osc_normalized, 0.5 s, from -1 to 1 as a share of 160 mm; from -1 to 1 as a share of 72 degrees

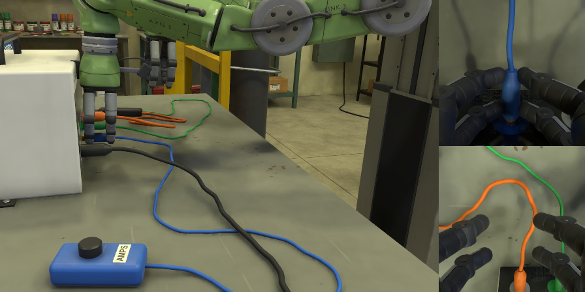R 476 -174 136, 7 0 -100, -2 100 0, 39, tips 18 -28 146, 18 27 146, -18 28 147, -18 -28 146. L 611 -3 64, 6 0 -100, 1 100 0, 8, tips 19 11 146, 18 -13 146, -18 -14 147, -18 13 146. Base. Camera 607 765 293, -27 -91 -31, -96 28 3

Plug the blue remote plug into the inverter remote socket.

[-0.002, 0.000, 0.001, 0.000, 0.000, 0.000, 0.37, 0.000, 0.000, 0.000, 0.000, 0.000, 0.000, 0.000, 0.000, 0.000, 0.000, 0.000, 0.000, 0.051, 0.001, -0.001, -0.005, -0.002, 0.007, 1.00, -0.002, -0.013, -0.007, 0.000, 0.022, -0.019, 0.000, 0.022, -0.016, 0.000, -0.022, -0.019, 0.000, 0.000, 0.000]
